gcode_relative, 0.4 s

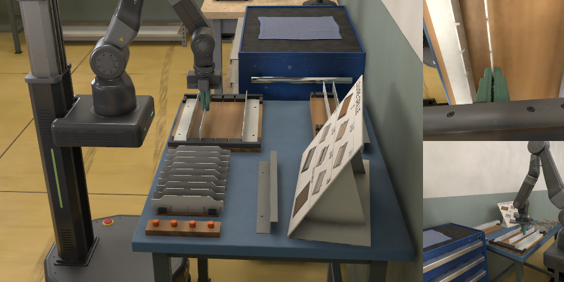R 372 -24 64, 0 4 -100, 100 0 0, 1. Base. Camera 584 -1817 853, -10 89 -45, 100 9 -3

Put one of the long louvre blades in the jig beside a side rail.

G91 G1 X-0.5 Y-2.3 Z-8.9 A-0.8 B0.1 C0.0 S0.0
